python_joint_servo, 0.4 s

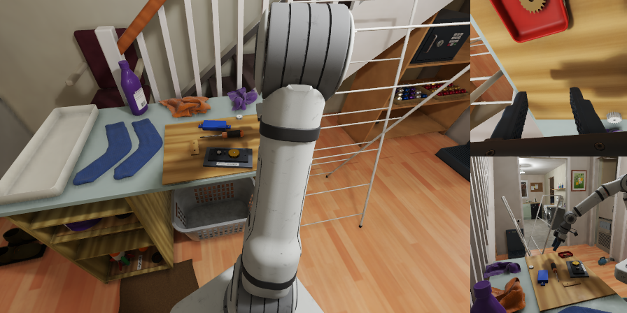R joints 40 15 112 -9 27 -5, 480 -370 90, 30 -34 -89, 49 86 -16, 47. Torso joints 323. Camera -7 107 567, 60 -38 -70, -53 -85 0
arm.servo_j([0.695, 0.261, 1.952, -0.149, 0.464, -0.091])
arm.gripper.move(0.047)
torso.move(0.323)

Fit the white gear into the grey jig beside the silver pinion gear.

arm.servo_j([0.650, 0.264, 1.992, -0.412, 0.276, -0.303])
